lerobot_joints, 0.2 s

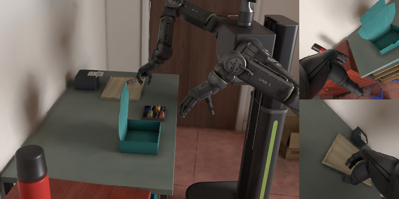R joints 116 43 -143 128 47 -70 119, 456 -232 81, -4 -9 -100, 91 -41 0, 26, tips 13 20 105, 20 58 106, 5 58 105, -9 34 55, -18 33 50. L joints -58 64 85 127 86 -81 11, 335 460 254, 0 0 -100, -100 0 0, 81, tips 13 10 103, 18 -89 104, 3 -90 105, -11 -90 102, -24 -88 86. Torso joints 698. Base. Camera 587 1511 787, -8 -91 -42, -100 8 2
{"right_j1.pos": 116.2, "right_j2.pos": 43.0, "right_j3.pos": -142.9, "right_j4.pos": 128.1, "right_j5.pos": 47.3, "right_j6.pos": -70.4, "right_j7.pos": 119.2, "right_grip.pos": 32, "right_thumb_x.pos": 12.5, "right_thumb_y.pos": 20.2, "right_thumb_z.pos": 104.7, "right_index_x.pos": 20.1, "right_index_y.pos": 58.4, "right_index_z.pos": 105.6, "right_middle_x.pos": 5.1, "right_middle_y.pos": 58.3, "right_middle_z.pos": 105.4, "right_ring_x.pos": -8.5, "right_ring_y.pos": 33.8, "right_ring_z.pos": 55.0, "right_little_x.pos": -18.2, "right_little_y.pos": 32.9, "right_little_z.pos": 50.0, "left_j1.pos": -57.7, "left_j2.pos": 63.6, "left_j3.pos": 84.6, "left_j4.pos": 127.1, "left_j5.pos": 86.0, "left_j6.pos": -81.0, "left_j7.pos": 11.0, "left_grip.pos": 100, "left_thumb_x.pos": 12.6, "left_thumb_y.pos": 10.4, "left_thumb_z.pos": 103.3, "left_index_x.pos": 17.7, "left_index_y.pos": -89.1, "left_index_z.pos": 104.2, "left_middle_x.pos": 3.4, "left_middle_y.pos": -89.5, "left_middle_z.pos": 105.2, "left_ring_x.pos": -10.5, "left_ring_y.pos": -90.1, "left_ring_z.pos": 102.1, "left_little_x.pos": -23.7, "left_little_y.pos": -87.9, "left_little_z.pos": 85.7, "t1.pos": 697.6, "forward.pos": 0.0, "left.pos": 0.0, "turn_left.pos": 0.0}

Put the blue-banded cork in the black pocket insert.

{"right_j1.pos": 115.1, "right_j2.pos": 50.9, "right_j3.pos": -141.9, "right_j4.pos": 124.2, "right_j5.pos": 46.8, "right_j6.pos": -71.1, "right_j7.pos": 111.5, "right_grip.pos": 32, "right_thumb_x.pos": 12.7, "right_thumb_y.pos": 19.7, "right_thumb_z.pos": 104.6, "right_index_x.pos": 20.1, "right_index_y.pos": 58.3, "right_index_z.pos": 105.6, "right_middle_x.pos": 5.1, "right_middle_y.pos": 58.2, "right_middle_z.pos": 105.4, "right_ring_x.pos": -8.6, "right_ring_y.pos": 33.8, "right_ring_z.pos": 54.5, "right_little_x.pos": -18.0, "right_little_y.pos": 32.9, "right_little_z.pos": 50.0, "left_j1.pos": -57.8, "left_j2.pos": 63.5, "left_j3.pos": 84.5, "left_j4.pos": 127.2, "left_j5.pos": 85.9, "left_j6.pos": -80.9, "left_j7.pos": 10.9, "left_grip.pos": 100, "left_thumb_x.pos": 12.6, "left_thumb_y.pos": 10.4, "left_thumb_z.pos": 103.3, "left_index_x.pos": 17.7, "left_index_y.pos": -89.1, "left_index_z.pos": 104.2, "left_middle_x.pos": 3.4, "left_middle_y.pos": -89.5, "left_middle_z.pos": 105.2, "left_ring_x.pos": -10.5, "left_ring_y.pos": -90.1, "left_ring_z.pos": 102.1, "left_little_x.pos": -23.7, "left_little_y.pos": -87.9, "left_little_z.pos": 85.7, "t1.pos": 698.6, "forward.pos": 0.0, "left.pos": 0.1, "turn_left.pos": 0.0}
